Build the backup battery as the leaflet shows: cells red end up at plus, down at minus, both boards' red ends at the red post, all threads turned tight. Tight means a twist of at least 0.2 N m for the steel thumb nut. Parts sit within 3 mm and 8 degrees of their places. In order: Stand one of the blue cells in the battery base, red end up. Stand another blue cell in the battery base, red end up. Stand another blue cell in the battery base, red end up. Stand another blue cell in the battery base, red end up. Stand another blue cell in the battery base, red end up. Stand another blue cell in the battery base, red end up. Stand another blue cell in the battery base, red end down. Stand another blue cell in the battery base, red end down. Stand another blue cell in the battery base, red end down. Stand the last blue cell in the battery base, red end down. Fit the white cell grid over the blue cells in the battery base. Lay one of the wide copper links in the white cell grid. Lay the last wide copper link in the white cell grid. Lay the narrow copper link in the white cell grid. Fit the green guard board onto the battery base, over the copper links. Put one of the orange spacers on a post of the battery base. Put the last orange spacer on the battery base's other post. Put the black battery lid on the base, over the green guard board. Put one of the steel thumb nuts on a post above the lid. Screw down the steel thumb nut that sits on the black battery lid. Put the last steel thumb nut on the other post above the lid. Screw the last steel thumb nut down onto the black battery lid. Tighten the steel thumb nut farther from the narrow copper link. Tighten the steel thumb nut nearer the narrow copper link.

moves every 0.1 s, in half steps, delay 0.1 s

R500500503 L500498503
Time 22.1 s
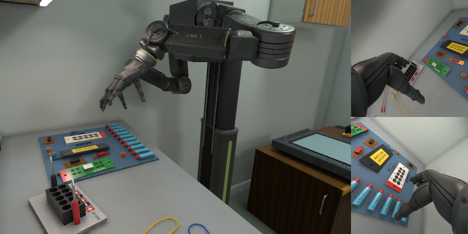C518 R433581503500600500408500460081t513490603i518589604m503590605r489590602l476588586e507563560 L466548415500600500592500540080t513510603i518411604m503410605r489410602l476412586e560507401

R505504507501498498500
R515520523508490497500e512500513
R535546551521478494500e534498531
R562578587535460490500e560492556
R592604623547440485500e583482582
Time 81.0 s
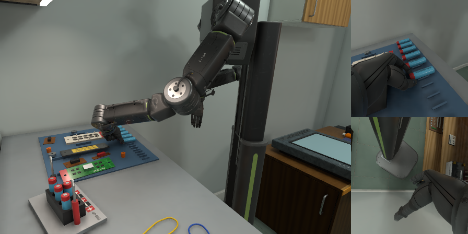C518 R535611567501580560495560420081t513490603i518589604m503590605r489590602l476588586e600533574 L447607474542587528556500417005t513473604i513446605m506463561r492466554l482467549e507546423

L502442486496498505500m500500497r500500498l501500498
L501420462491494513500r500500498
L505412436485492524500
L505420412478488531500m500500497r500500498l500500498e552458400
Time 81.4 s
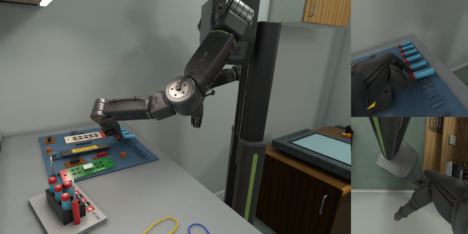C518 R535611567501580560495560420081t513490603i518589604m503590605r489590602l476588586e600533574 L447600472539588526557499418005t513472604i513446605m506463557r492466552l483467547e509545418

L505428399474486533500
L503436392473484535500
L504440390472484536500m500500498r500499498l500500498
L504442390470484535500
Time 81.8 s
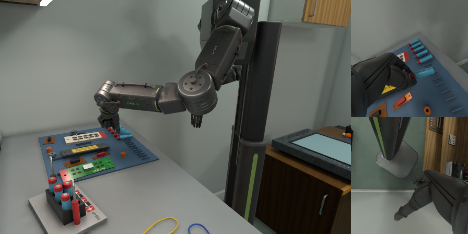C518 R535611567501580560495560420081t513490603i518589604m503590605r489590602l476588586e599533574 L447589456521597516563499422005t513472604i513446605m506463555r492466550l482466545e518538402

L503442392469486534500
L503442392467486532500
L503442392466486534500m500499499r499499499l500499500
L503444392466484534500
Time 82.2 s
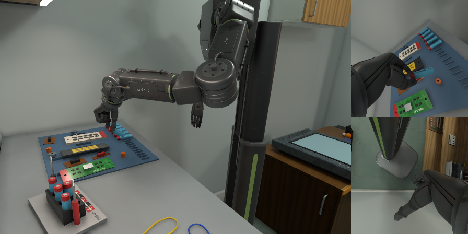C518 R536611567501580560495560420081t513490603i518589604m503590605r489590602l476588586e599533574 L447580438501600500570499428005t513472604i513446605m506463553r492466548l482466543e528529390

L502444393464484533500
L502448393466484531500
L500450392464484530500
L500456392462484528500
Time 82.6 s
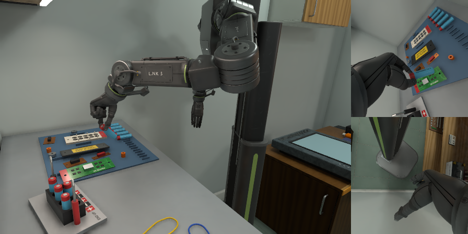C518 R536611567501580560495560420081t513490603i518589604m503590605r489590602l476588586e599533574 L446571420483597480576500435005t513472604i513446605m506462552r491465548l482466543e537517382

L499462394460484529500
L499470394460484529500
L499476394460484529500
L499484394459484526500
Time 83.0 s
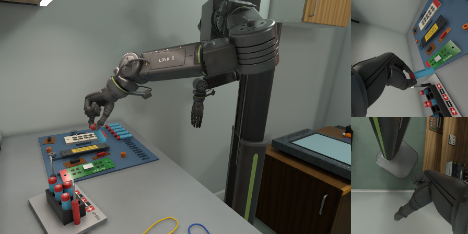C518 R536611567501580560495560420081t513490603i518589604m503590605r489590602l476588586e599533574 L446565403473588461581499441005t513472604i513446605m506462552r491465548l482466543e543507378

L499492394459484526500
L499500394458484525500
L499510394458484525500
L500534402461484521500
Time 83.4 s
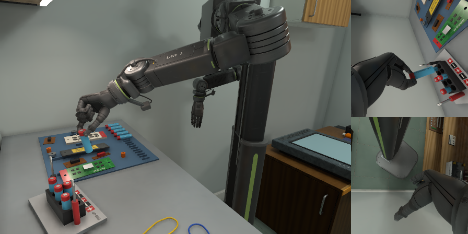C518 R536611567501580560495560420081t513490603i518589604m503590605r489590602l476588586e599533574 L445562383464570439586500449005t513472604i513446605m506462552r491465548l482466543e546502377

L501558416466486518500
L501574443477490512500
L502576470485492505500
L502556491493496502500
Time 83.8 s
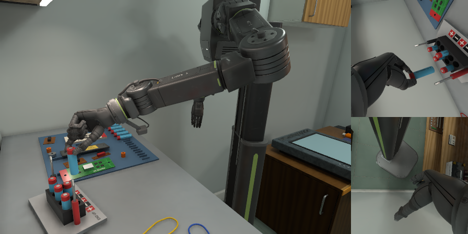C518 R536611567501580560495560420081t513490603i518589604m503590605r489590602l476588586e599533574 L445568368463553424590500456005t513472604i513446605m506462552r491465548l482466543e549514380

hold
hold
hold
hold
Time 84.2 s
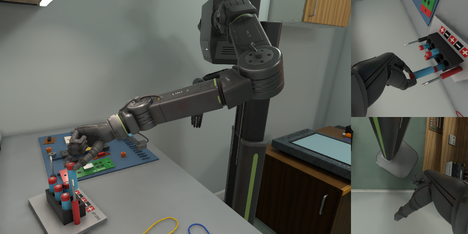C518 R536611567501580560495560420081t513490603i518589604m503590605r489590602l476588586e599533574 L445575366463551422590500457005t513472604i513446605m506462552r491465548l482466543e550522384

hold
hold
hold
L499498504
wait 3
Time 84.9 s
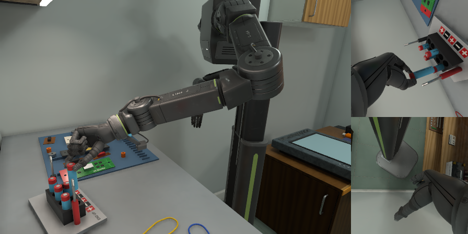C518 R536611567501580560495560420081t513490603i518589604m503590605r489590602l476588586e599533574 L445575367463551422590500457005t513472604i513446605m506462552r491465548l482466543e550522384

L502504501502500504500
L504512501505500507500
L504530501
L504544501
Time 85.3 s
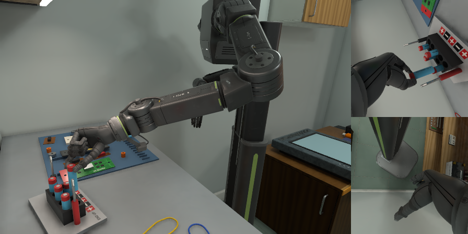C518 R536611567501580560495560420081t513490603i518589604m503590605r489590602l476588586e599533574 L445577367462551423590502457005t513472604i513446605m506462552r491465548l482466543e550523384

L503544503
L502538504
L500528503
L500520503
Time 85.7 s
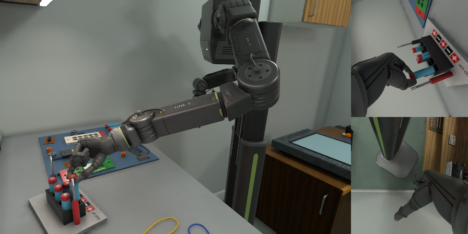C518 R536611567501580560495560420081t513490603i518589604m503590605r489590602l476588586e600533574 L446583367462551423590503457005t513472604i513446605m506462552r491465548l482466543e551529388

L500516503
L500512503
hold
hold
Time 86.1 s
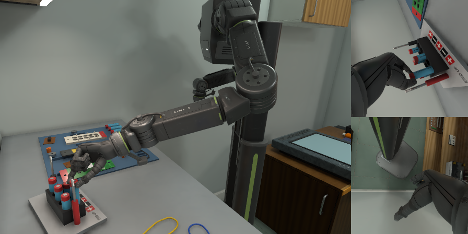C518 R536611567501580560495560420081t513490603i518589604m503590605r489590602l476588586e599533574 L446586367462551423590503457005t513472604i513446605m506462552r491465548l482466543e551532390

hold
hold
L500514503t501494498i501507498
L500528503t501500500i500501500
L500534503t500501500i500499500
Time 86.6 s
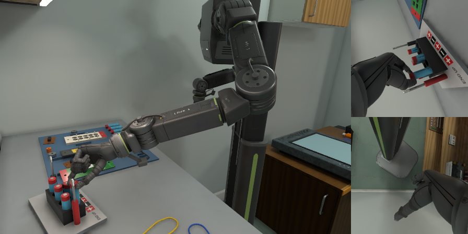C518 R536611567501580560495560420081t513490603i518589604m503590605r489590602l476588586e599533574 L446588367462552423590503457006t513473604i513446605m506462552r491465548l482466543e551533391

L500532503t500501500i500498500
Lt499502500i500498500
L500506503i500498500
L502478501t500502500i500498500
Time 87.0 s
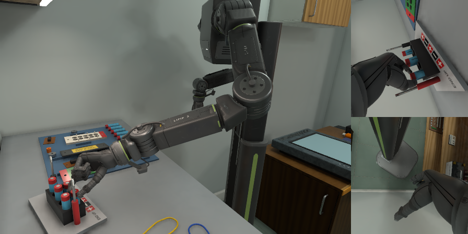C518 R536611567501580560495560420081t513490603i518589604m503590605r489590602l476588586e600533574 L445592367462551423590503457009t513475604i513444605m506462552r491465548l482466543e550537394

L502450501t500503500i500499500m500501503r500500501l500501502
L500422506501502498500m500501505r500500503l500501503
L500410516504502498500r500501503
L498416543514506493500t500501500m500500505r501503504l501501504
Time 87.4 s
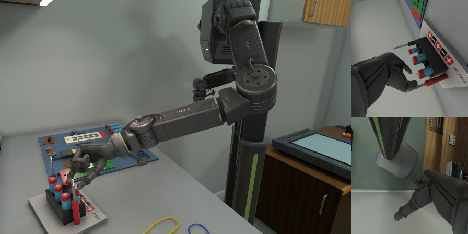C518 R536611567501580560495560420081t513490603i518589604m503590605r489590602l476588586e599533574 L446585367462552423590503457012t513478605i513442605m506463556r491465550l482466545e551533390

L497432571523510488500m500500503r500501505
L497456595533512483500l501500503
L499476609538514480500m499500502
L499490615541516477500l500500501
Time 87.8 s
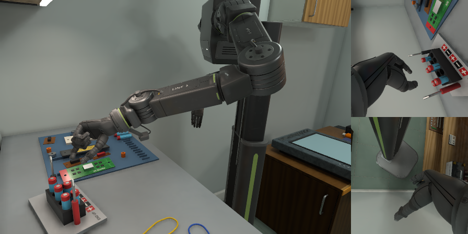C518 R536611567501580560495560420081t513490603i518589604m503590605r489590602l476588586e599533574 L445575378462563433588504453012t513478604i513442605m506463559r492466555l482467549e550519382

L498498616541518474500m500500502l500500501
L498502616541518474500m500500502
L496506615541518474500
L495508617539516473500
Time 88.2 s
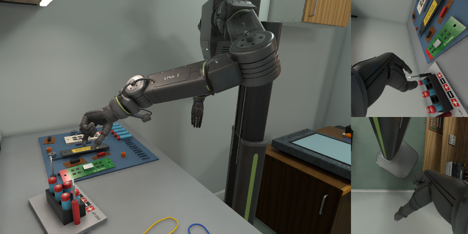C518 R536611567501580560495560420081t513490603i518589604m503590605r489590602l476588586e599533574 L445575397466581451584503446012t513478604i513442605m505464562r491466555l482467550e544514380

L495512617539518473500
L494516618538518472500
L494520618538518472500
L494522618536518470500
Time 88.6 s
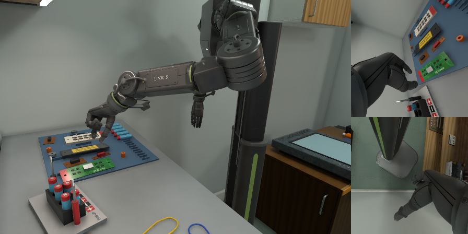C518 R536611567501580560495560420081t513490603i518589604m503590605r489590602l476588586e599533574 L444578415476593472579502439012t513478604i513442605m505464562r491466555l482467550e538517382

L494524618536518470500
L494524618534518469500
L494524618533518468500
L494524618531518466500
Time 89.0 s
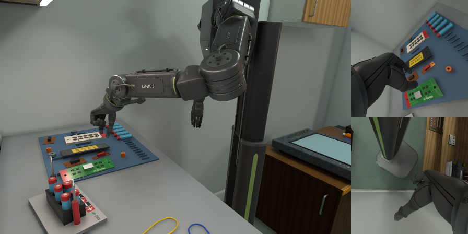C518 R536611567501580560495560420081t513490603i518589604m503590605r489590602l476588586e600533574 L443582435491599493574502432012t513478604i513442605m505464562r491466555l482467550e529524387

L492524617531518466500
L495526617531518466500
L493526615529516467500
L495528617527516465500
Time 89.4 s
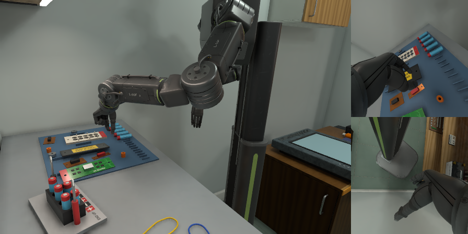C518 R535611567501580560495560420081t513490603i518589604m503590605r489590602l476588586e600533574 L443587454510599510567501426012t513478604i513442605m505464562r491466555l482467550e519532397

L493528615527516465500
L493532615526518464500
L496536610524518465500
L495542588518514473500
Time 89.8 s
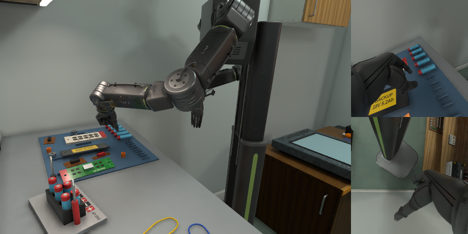C518 R535611567501580560495560420081t513490603i518589604m503590605r489590602l476588586e600533574 L442592472531592523560500420012t513478604i513442605m505464562r491466555l482467550e508539410

L499544562513508482500
L500534534
L503518515503502497500
hold
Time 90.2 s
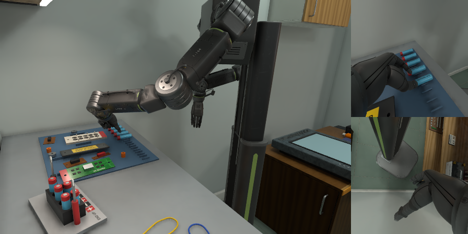C518 R535611567501580560495560420081t513490603i518589604m503590605r489590602l476588586e600533574 L442598483542587528555500417012t513478604i513442605m505464562r491466555l482467550e501542424

L503500500500500500500
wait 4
L501500498
hold
L501500498
hold
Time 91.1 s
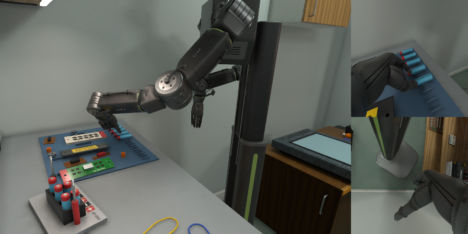C518 R535611567501580560495560420081t513490603i518589604m503590605r489590602l476588586e599533574 L442599483542586528555500417012t513478604i513442605m505464562r491466555l482467550e501542424

hold
L501516498t500503500i500498500
L501534498
L501546498
L501546498
